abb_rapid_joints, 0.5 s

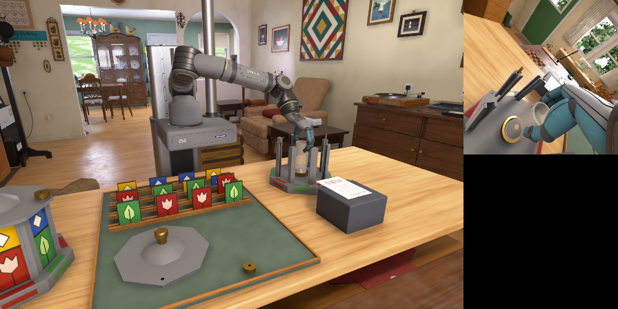R joints -164 -70 -103 104 -114 69 93, 489 280 121, 3 2 -100, 100 6 3, 35, tips 13 12 104, 18 59 105, 3 59 105. Torso joints 581. Base. Camera 1179 -257 381, -88 36 -32, 39 92 -2
MoveAbsJ [-163.8,-70.0,-103.2,103.7,-113.9,69.3,93.4], vmax, fine, tool0;
g_MoveTo 34.7;
Set_thumb [13.0,11.7,104.5];
Set_index [18.2,59.4,105.5];
Set_middle [3.5,58.6,104.8];
Set_torso [581.4];
Set_base [0.0,0.0,0.0];

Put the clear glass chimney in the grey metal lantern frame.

MoveAbsJ [-163.3,-70.4,-105.0,105.0,-116.5,67.2,96.4], vmax, fine, tool0;
g_MoveTo 20.1;
Set_thumb [13.3,32.7,100.6];
Set_index [17.3,47.0,102.3];
Set_middle [3.5,50.7,102.9];
